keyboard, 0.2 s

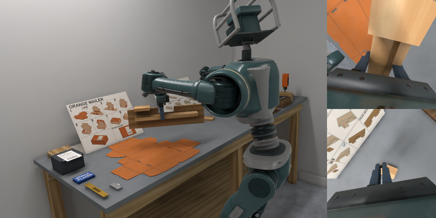R 253 440 1940, -4 94 34, 99 -1 13, 6. L -40 413 1455, 0 100 -1, -4 1 100, 58. Base. Camera 590, -2 25 97, 100 8 0

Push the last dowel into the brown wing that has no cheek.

R> x6 L> x40 B 2 -9 -1.1
